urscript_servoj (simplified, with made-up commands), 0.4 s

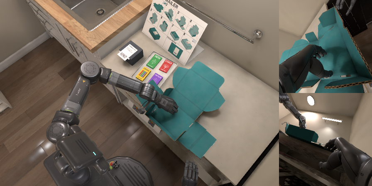R joints -5 5 18 78 136 -73 -123, 413 -213 727, 77 61 -17, 14 10 99, 55, tips 15 12 124, 21 82 125, 4 82 126, -13 83 122, -28 84 109. L joints 93 37 -106 95 79 -34 -12, 542 79 799, 23 8 -97, -32 95 0, 65, tips 15 -7 125, 21 -87 126, 5 -87 125, -12 -87 122, -27 -88 109. Torso joints 228. Base. Camera 177 -246 1979, 24 39 -89, 75 -66 -9
right: servoj([-0.0795, 0.0834, 0.3192, 1.3665, 2.3738, -1.2824, -2.1505])
right: rq_move(109)
right: set_thumb([0.015, 0.012, 0.124])
right: set_index([0.021, 0.082, 0.125])
right: set_middle([0.004, 0.082, 0.126])
right: set_ring([-0.013, 0.083, 0.122])
right: set_little([-0.028, 0.084, 0.109])
left: servoj([1.6260, 0.6413, -1.8546, 1.6580, 1.3764, -0.5879, -0.2129])
left: rq_move(83)
left: set_thumb([0.015, -0.007, 0.125])
left: set_index([0.021, -0.087, 0.126])
left: set_middle([0.005, -0.087, 0.125])
left: set_ring([-0.012, -0.087, 0.122])
left: set_little([-0.027, -0.088, 0.109])
set_torso([0.228])
set_base([0.000, 0.000, 0.0000])

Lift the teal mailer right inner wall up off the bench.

right: servoj([-0.0417, 0.0859, 0.3117, 1.3355, 2.3633, -1.2738, -2.1484])
right: set_thumb([0.015, 0.011, 0.125])
right: set_middle([0.004, 0.082, 0.125])
right: set_little([-0.028, 0.085, 0.109])
left: servoj([1.6227, 0.6301, -1.8668, 1.6457, 1.3732, -0.6056, -0.2131])
left: rq_move(89)
left: set_thumb([0.015, -0.006, 0.125])
left: set_index([0.023, -0.083, 0.126])
left: set_ring([-0.013, -0.087, 0.122])
left: set_little([-0.028, -0.090, 0.109])
set_base([0.000, 0.000, -0.0004])
